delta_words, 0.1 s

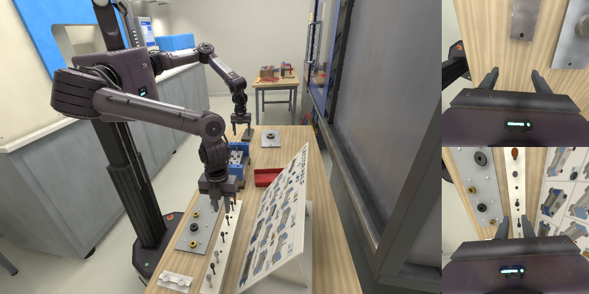R -48 489 478, 0 100 0, 97 0 -26, 26. L 68 534 1097, 0 100 0, 97 0 -24, 72. Base. Camera 624, -5 49 87, 99 10 0

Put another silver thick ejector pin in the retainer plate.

R left 10 down 8 near 50 cw 1 L right 0 B500500500
